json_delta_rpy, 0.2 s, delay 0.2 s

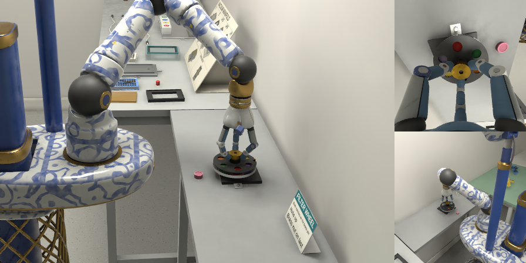R 461 -7 67, 0 0 -100, -78 63 0, 31, tips 0 -22 146, 22 12 146, -20 13 147. Base. Camera 161 -1380 817, 12 89 -44, 99 -12 4

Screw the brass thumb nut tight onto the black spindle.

{"arm": {"position": {"x": 0.3, "y": 0.1, "z": 0.1}, "grip": 0.24, "thumb": {"thumb_x": 0.0, "thumb_y": -3.6, "thumb_z": 0.8}, "index": {"index_x": 3.6, "index_y": 1.6, "index_z": 1.0}, "middle": {"middle_x": -4.4, "middle_y": 2.5, "middle_z": 1.4}}}
